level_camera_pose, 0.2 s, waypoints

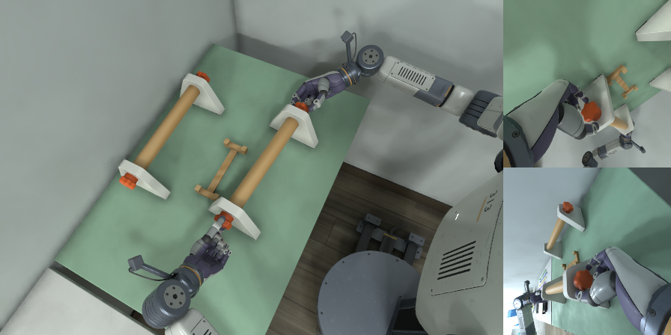R 99 765 543, -52 0 -85, -73 52 45, 31, tips 15 15 125, 15 78 126, 7 43 73, -10 41 63, -22 40 57. L -111 765 216, 53 1 85, 8 -100 -4, 31, tips 15 -15 124, 15 -79 126, 6 -44 73, -10 -41 64, -22 -39 56. Base. Camera 1653, -5 90 43, 100 5 0
R525691386448500415427552545031t500500500i500500500m500500500r500500500l500500500 L472691304553501585508400496031t500500500i500500500m500500500r500500500l500500500 B500500500

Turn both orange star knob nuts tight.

R525691386447500415415506553030r500500502l500500501 L473691304553500585467408521031t500499500r500500502l500500501
